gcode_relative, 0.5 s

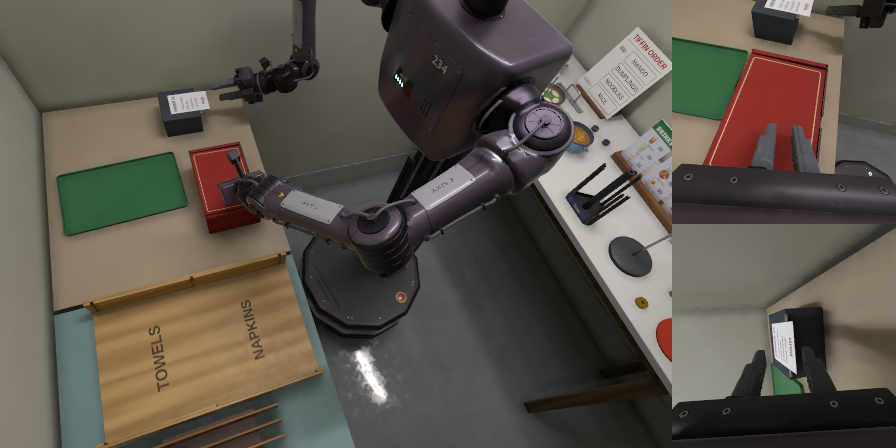R 350 -536 105, 84 -43 -34, -35 7 -94, 41. L 450 -195 136, -2 -70 -71, -100 2 0, 17. Base. Camera 649 407 1077, -35 -35 -87, -85 50 15

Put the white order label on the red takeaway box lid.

T2 G91 G1 X45.5 Y14.4 Z11.7 A-0.1 B-0.1 C10.0 S0.0
